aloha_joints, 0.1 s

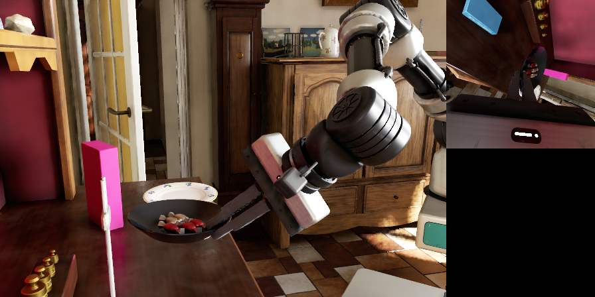R joints -49 49 49 87 93 -85 36, 327 551 110, 77 0 -64, 64 -9 76, 7. Torso joints 284. Camera 13 1019 372, 53 -82 -24, -84 -54 -1
[-0.848, 0.857, 0.862, 1.514, 1.616, -1.477, 0.635, 0.05, 0.284]

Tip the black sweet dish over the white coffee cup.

[-0.688, 0.723, 0.918, 1.789, 1.513, -1.263, 0.711, 0.00, 0.284]
